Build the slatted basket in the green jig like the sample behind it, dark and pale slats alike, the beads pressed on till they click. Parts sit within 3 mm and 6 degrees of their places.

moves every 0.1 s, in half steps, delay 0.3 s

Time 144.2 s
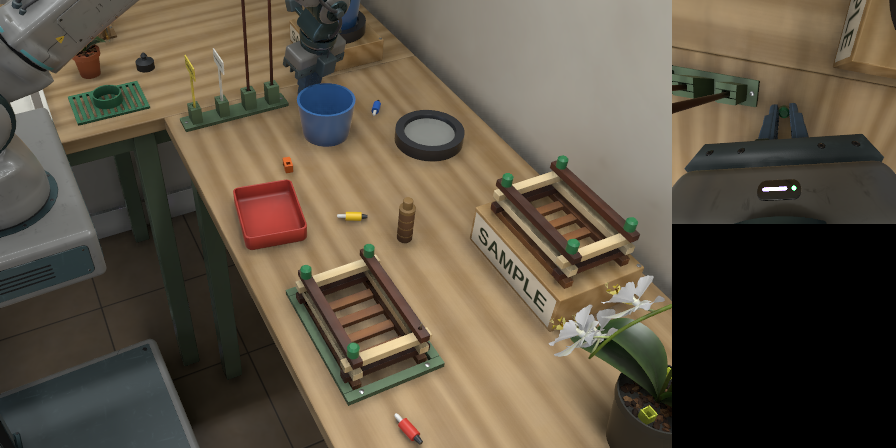C544 R487702554484597520578500563015e448590491

R513404451500530500500
R518416429500534500500
R523440405500536500500
R524462393500536502500
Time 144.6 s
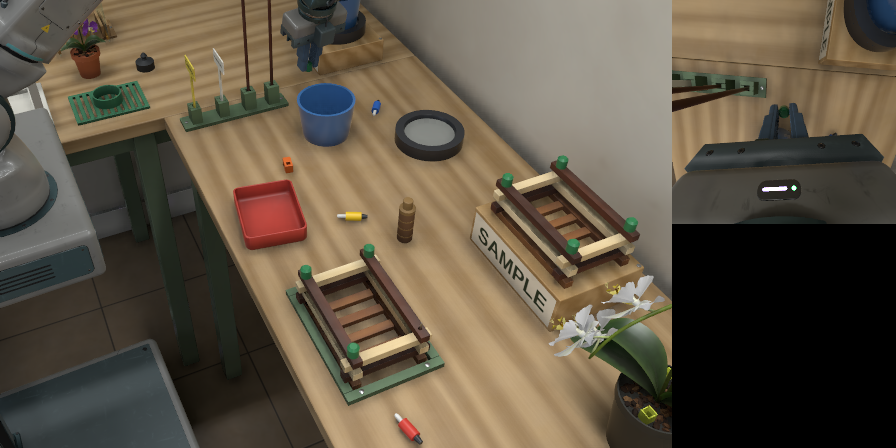C544 R488682551487597522586500552015e440576485

R526484385500536502500e485464437
R528494383500536500500
R528500381500536500500
R526500381500536500500
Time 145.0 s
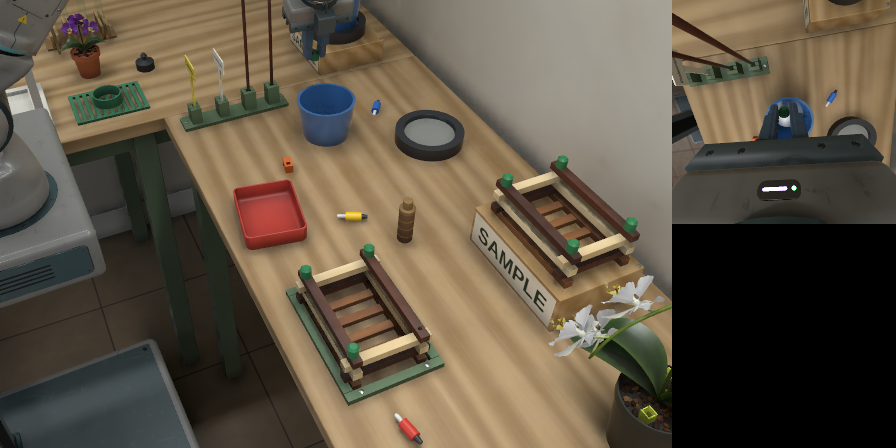C544 R492671531492597525596500529015e434566473

R526500381500536500500
R526500381500534500500
R528500381498534500500
R528500381498536500500
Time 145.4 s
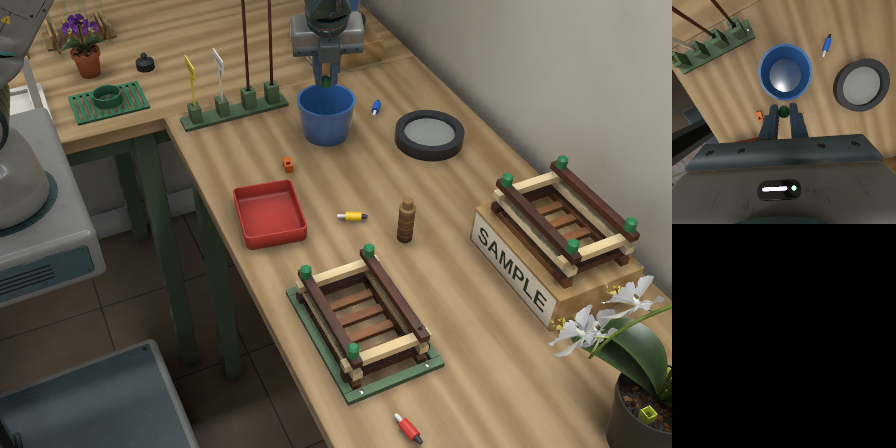C544 R498671508499597526600500503015e432562463

R528500381500536500500
R526500381500536500500
R526500381500536500500
R526500381500536500500
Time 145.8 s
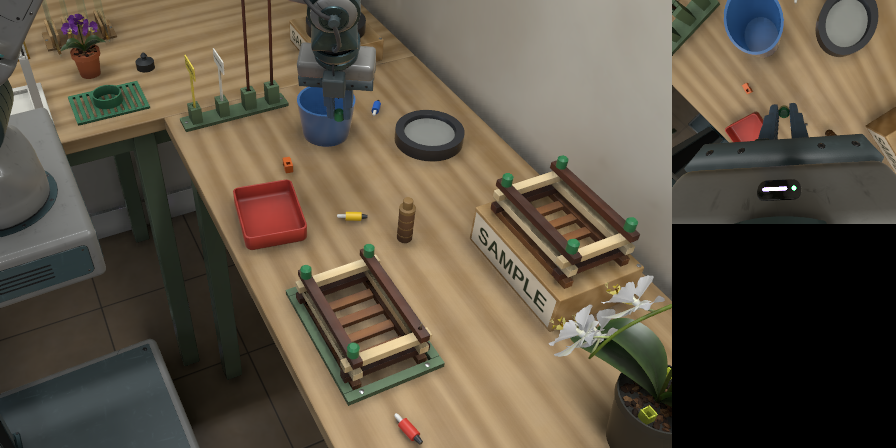C544 R503671484505597525598500479015e431560456

R526500379500536500500e508506458
R526500381500536500500
R528500381498536500500
R526500381498536500500
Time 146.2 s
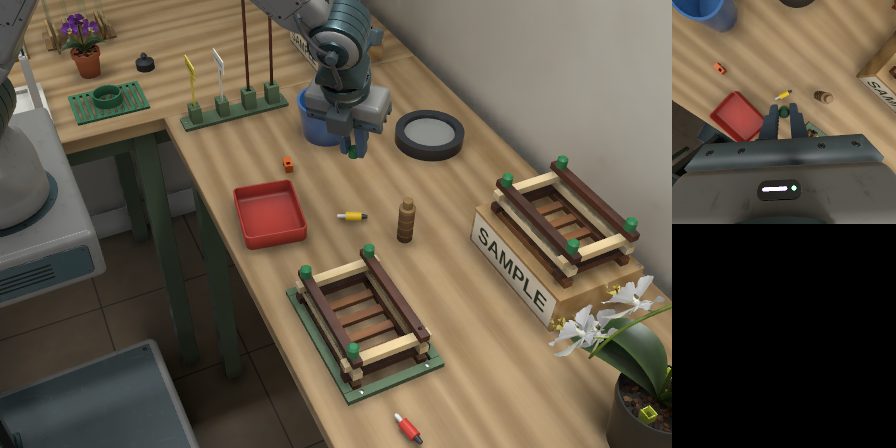C544 R509670460511597523589500455015e432561448

R526500381500536500500
R526500379500536500500
R526502381500536500500
R526508383500536500500
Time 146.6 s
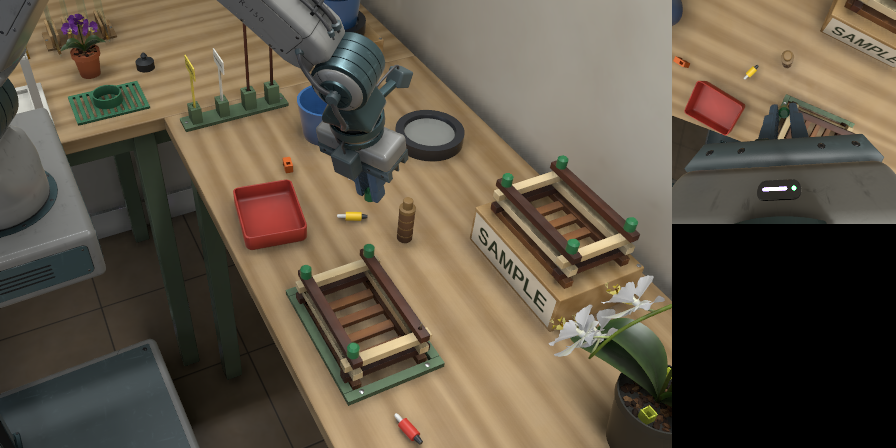C544 R514671436516597519575500434015e435563441

R524518387500534498500
R521532397498530498500
R516546423498522500500
R513552449498514500500e526536467
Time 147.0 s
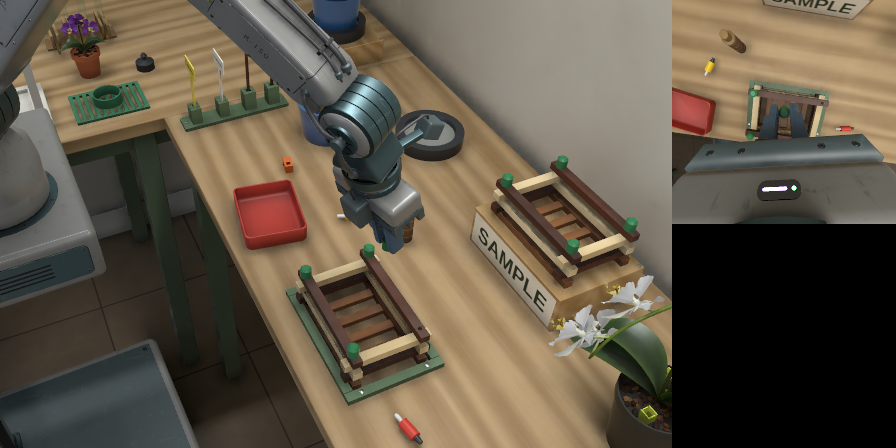C544 R519672412521597515556501417015e440569434

R507546474500508500500e517526475
R503532488500506498500
R500520498
R500512500
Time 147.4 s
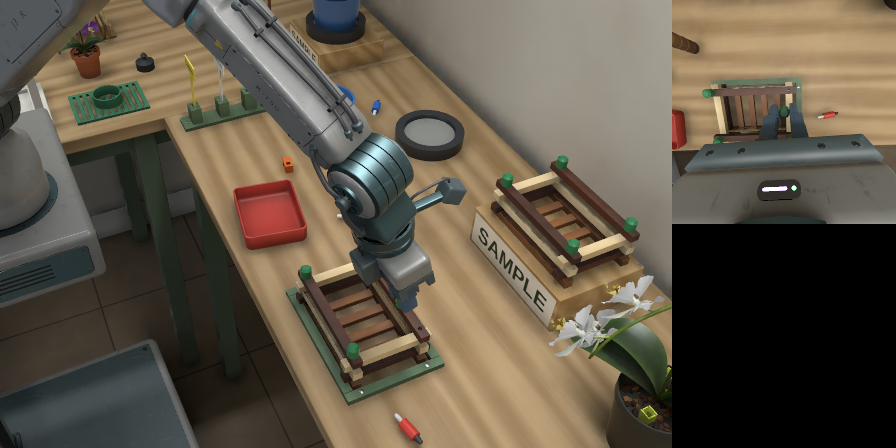C544 R523681398523597511544500410015e446576427

hold
hold
R500500502
hold
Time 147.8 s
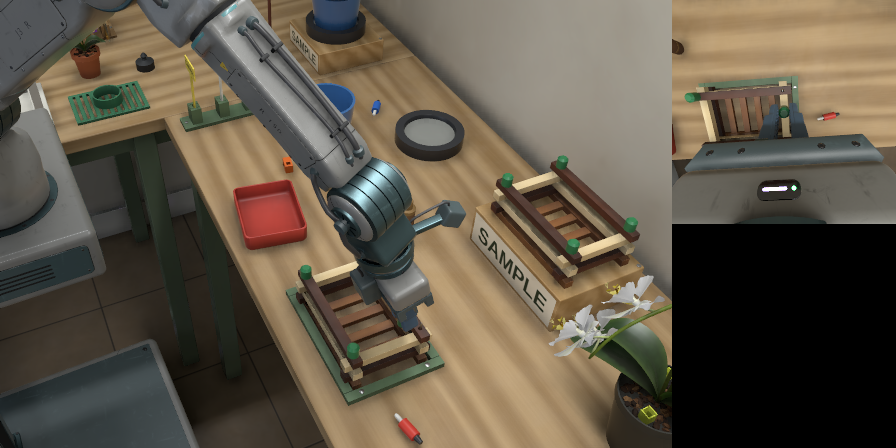C544 R523685397524597511542500409015e447577427

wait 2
R506500502
R514500507
R521502511
R525504513
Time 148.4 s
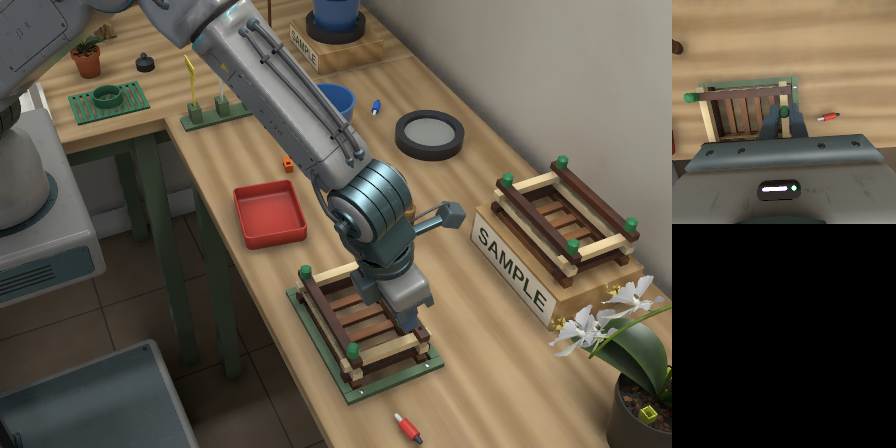C544 R523685397524597511542500409015e447577427

R523506513
R521506511
R514510509
R506512504
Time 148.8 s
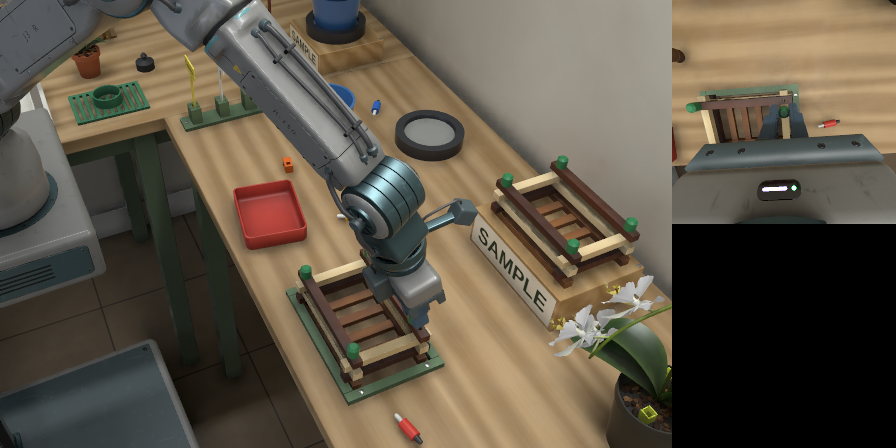C544 R528686399523597511542500409015e449580428

R502512500
R500512500
R500510500
R500508500
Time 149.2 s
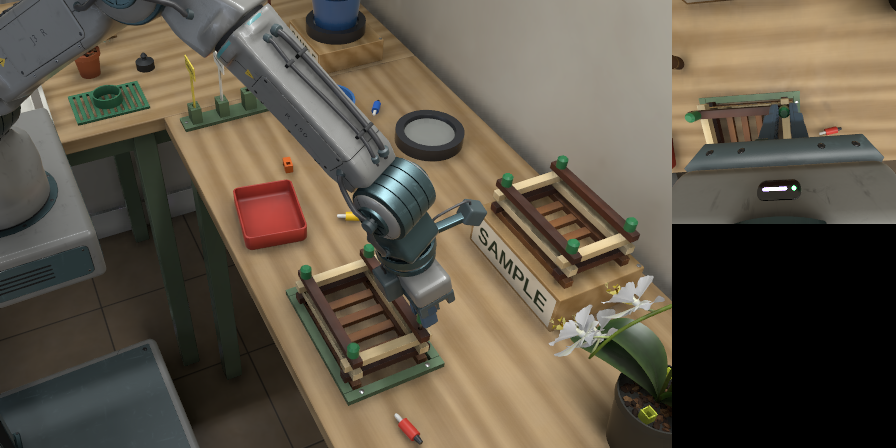C544 R529688400523597511542500409015e451581429

hold
hold
hold
R500506500
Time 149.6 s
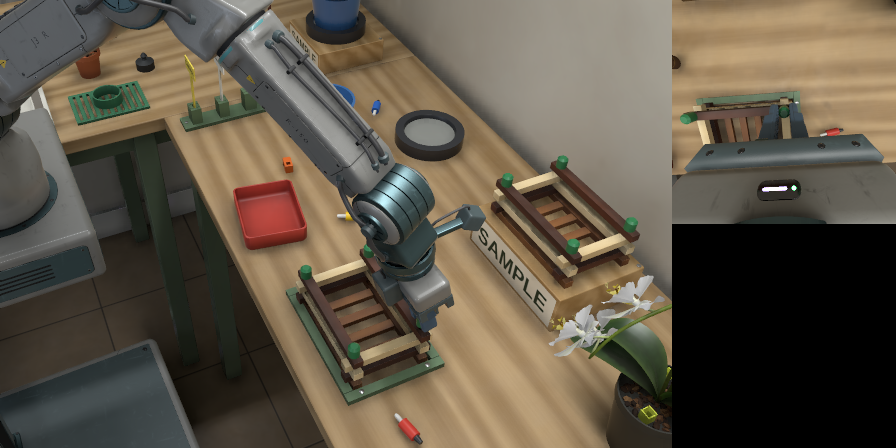C544 R529689400523597511542500409015e452582428

R500514500
R500518500
R500516500
R500518500
R500522500
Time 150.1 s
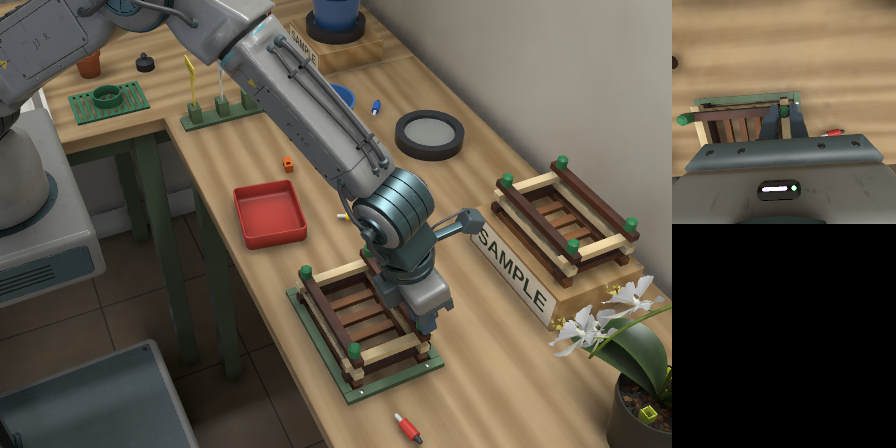C544 R529691400524597511542500409015e452583428

hold
hold
R500512500
R500504500
R500498500
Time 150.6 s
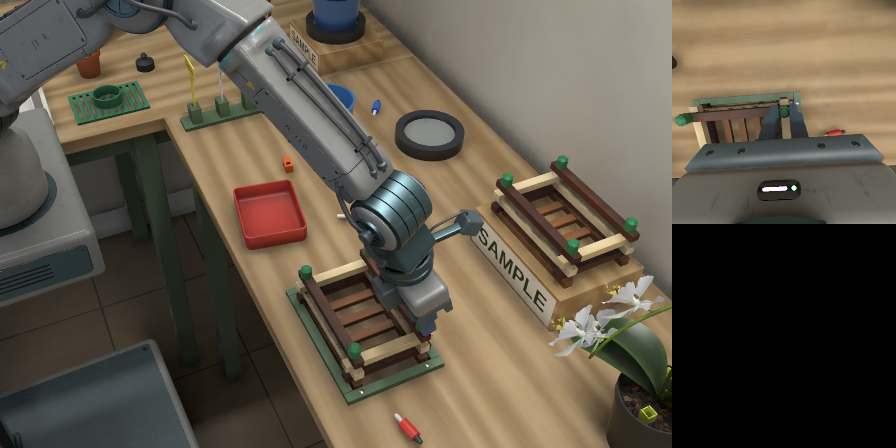C544 R529691400524596511542500409015e452583428

R500494500
R500490500
R500490500
hold
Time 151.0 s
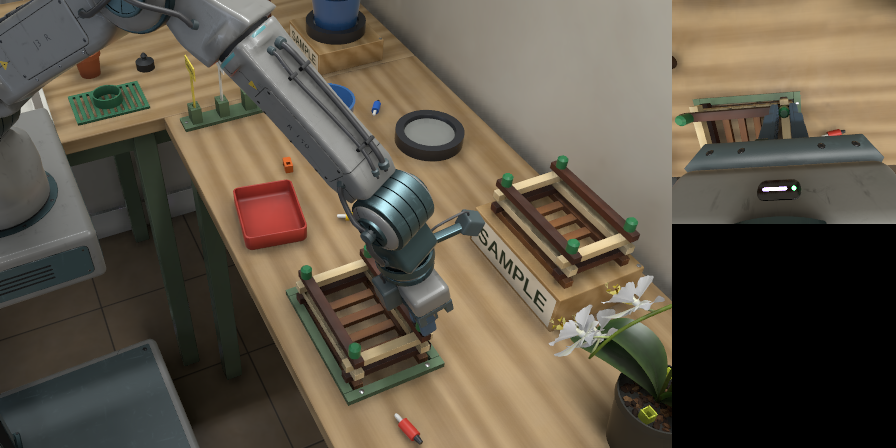C544 R529691400523597511542500409015e452583428

hold
R500498500
hold
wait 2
R500502500
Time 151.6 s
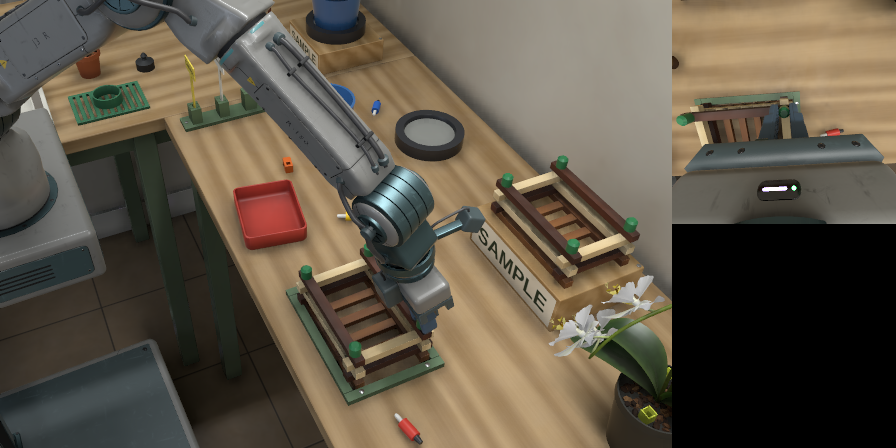C544 R530690400524597511542500409015e452582428

R500504500
R498504500
R498502500500500502519
hold
R500500502500500500500
hold
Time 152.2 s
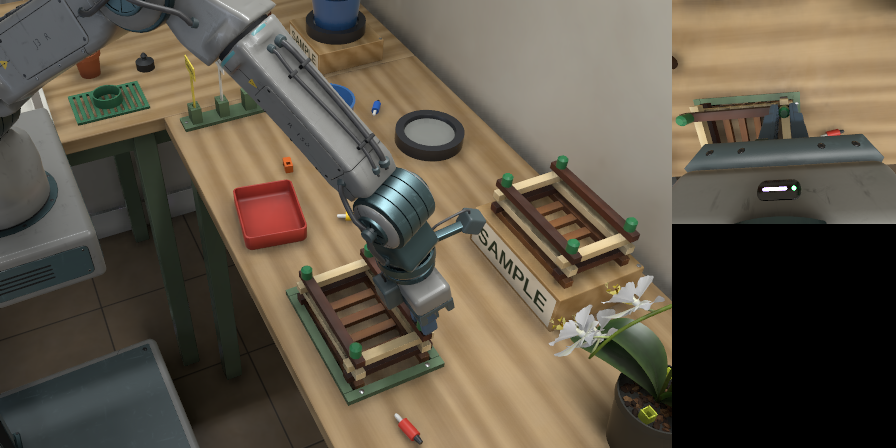C544 R529691400523597511542500409019e452583428

R500500500
hold
hold
hold
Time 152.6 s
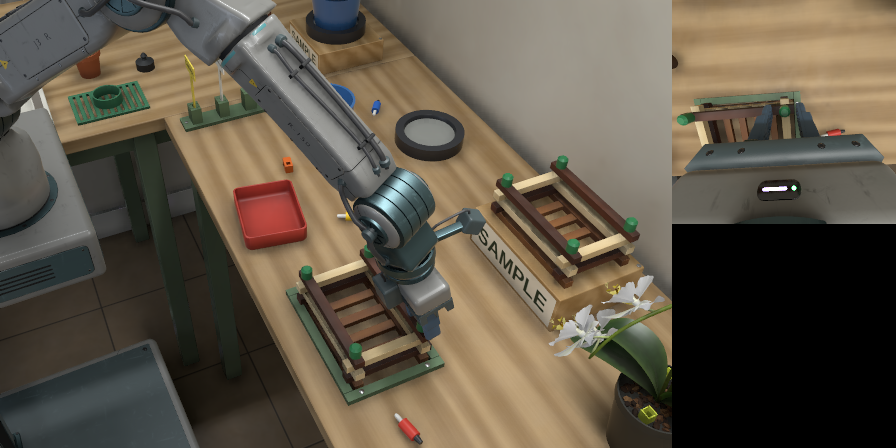C544 R529691400523597511542500409034e452583428

R500488500
R498472500
R494450504502500494500
R484438507507500488526
R465430512511500479500
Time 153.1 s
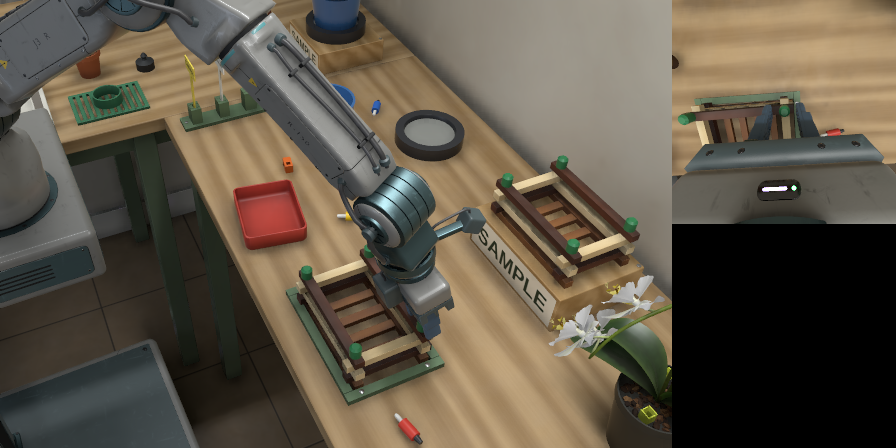C544 R530688400523597511542500409034e451582429

R445434517513500473500
R435442521514500471500
R437450521511500475500
R447460517511500479500
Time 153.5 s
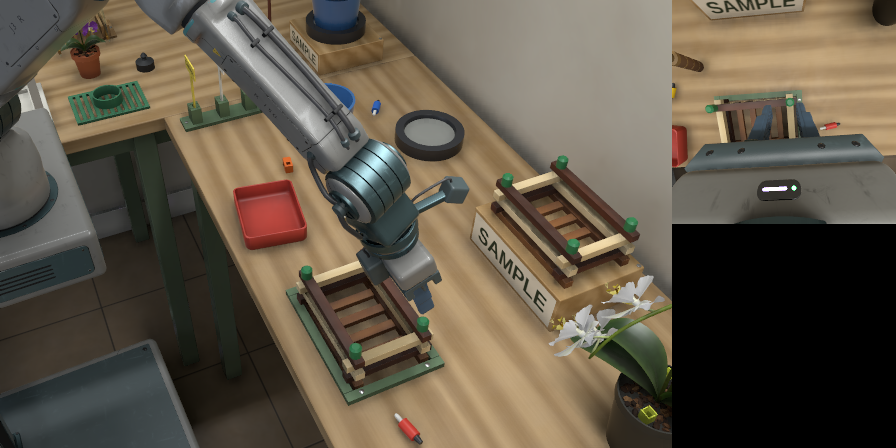C544 R523675403536592517542500409034e439569426

R459468514509498484500
R472478509507498490500
R484486505
R492492504502500498500
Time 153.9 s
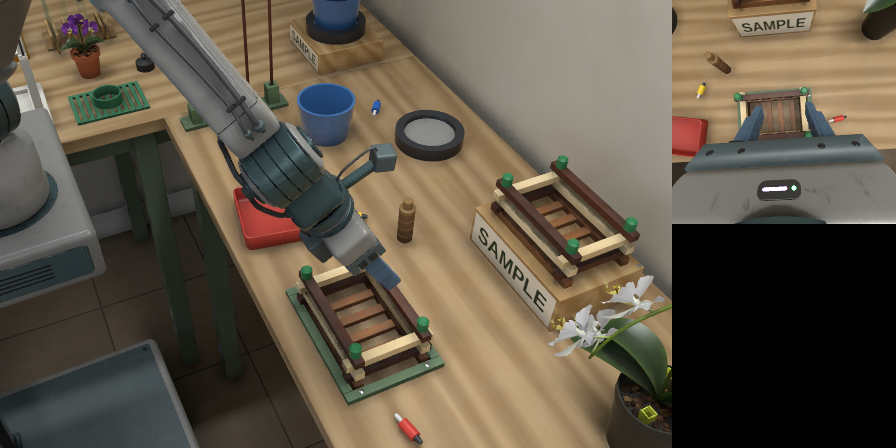C544 R512667406550584523542500409060e423560422

hold
hold
hold
R500500500
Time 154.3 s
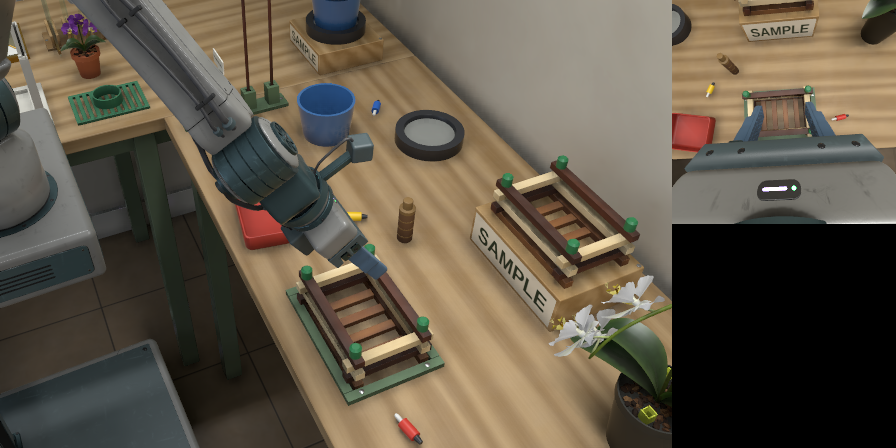C544 R510664407552582524542500409060e420558422

hold
hold
hold
hold
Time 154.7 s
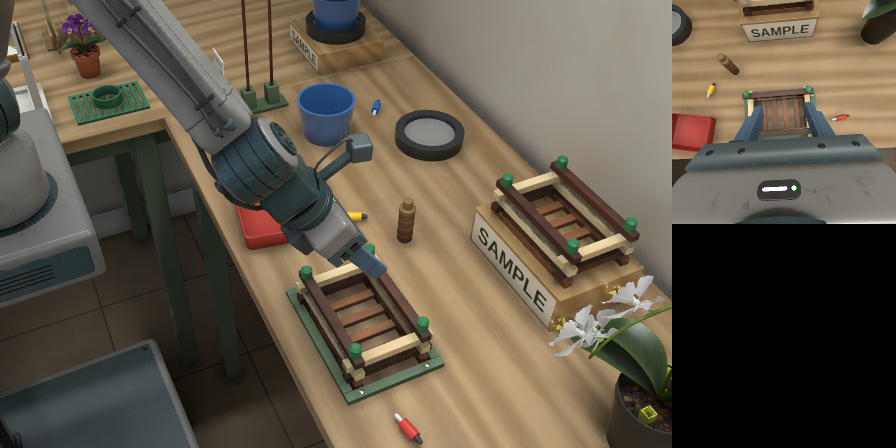C544 R510665407552582524542500409060e420558422

hold
hold
hold
hold
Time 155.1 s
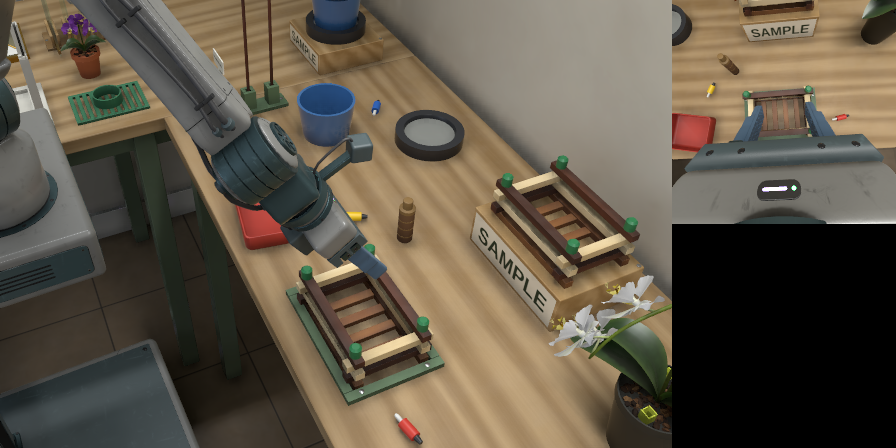C544 R510664407552582524542500409060e420558422

done
